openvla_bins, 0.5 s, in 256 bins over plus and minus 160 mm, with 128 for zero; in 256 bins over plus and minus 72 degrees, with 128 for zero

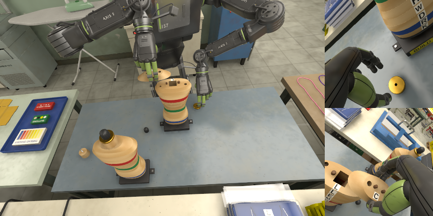R -31 -131 601, 10 61 79, 1 79 -61, 47, tips 15 15 125, 23 77 125, 6 77 125, -10 42 56, -22 42 51. L 198 -44 867, 12 61 78, -3 -78 62, 52, tips 15 -13 124, 24 -80 125, 6 -80 125, -10 -40 66, -21 -39 60. Base. Camera 738, -11 -61 -78

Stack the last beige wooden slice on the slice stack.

157 124 126 128 128 128 84 128 128 128 128 128 128 128 128 128 128 128 128 128 128 128 128 128 128 128 128 128 137 128 128 128 128 128 128 128 128 128 128 128 128 128 128 128 128 128 128
